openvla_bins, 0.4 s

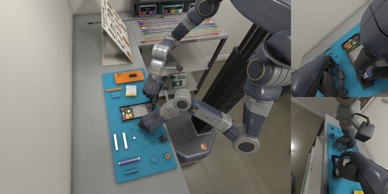R 41 10 816, -5 57 82, -27 78 -56, 0, tips 33 78 94, 29 110 121, 5 40 64, -10 37 59, -22 38 55. L 20 141 765, -5 57 82, 96 -21 20, 18, tips 17 -24 107, 17 -70 108, 6 -43 74, -10 -40 66, -22 -39 59. Base. Camera 1518, 5 -57 -82

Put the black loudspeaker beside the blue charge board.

128 128 128 128 128 128 0 128 128 128 128 128 128 128 128 128 128 128 128 128 128 128 128 127 128 128 128 128 29 129 124 128 129 132 128 128 128 128 128 128 128 128 128 128 128 128 128
